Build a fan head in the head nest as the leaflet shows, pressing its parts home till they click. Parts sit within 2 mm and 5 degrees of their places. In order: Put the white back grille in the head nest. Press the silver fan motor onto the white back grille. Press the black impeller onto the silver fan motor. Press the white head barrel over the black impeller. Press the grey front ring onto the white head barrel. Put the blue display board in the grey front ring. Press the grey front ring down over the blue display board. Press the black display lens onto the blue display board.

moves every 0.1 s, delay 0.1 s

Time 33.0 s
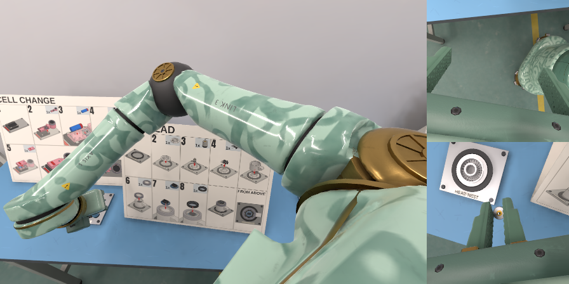C544 R421624313479587544591501542014e484544327 L410596254511590541594504466110e389558162 E452544

hold
hold
hold
hold
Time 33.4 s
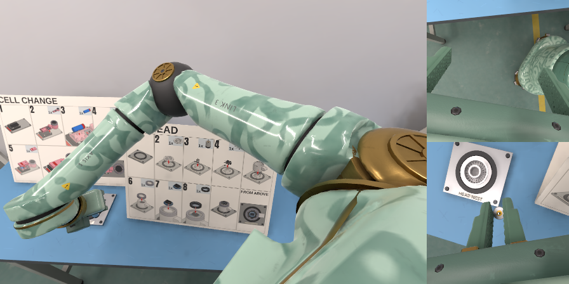C544 R421624313479587544591501542014e484544327 L410596254511590541594505466110e389558162 E452544

hold
R493502506500496500500
R485504512500492500500
R478507518500488500500
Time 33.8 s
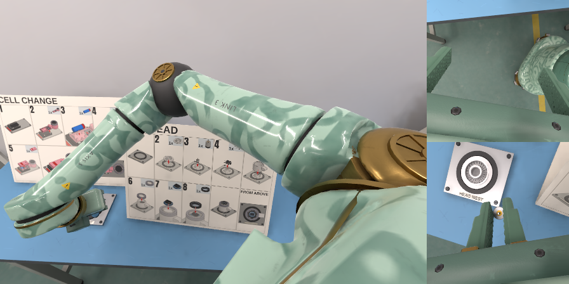C544 R420625314478587543590500544014e485545327 L410596254511590541594505466110e389558162 E452544

R473509522500485501500
R472509523500485501500
R474509522500486501500
R482511515500488501500
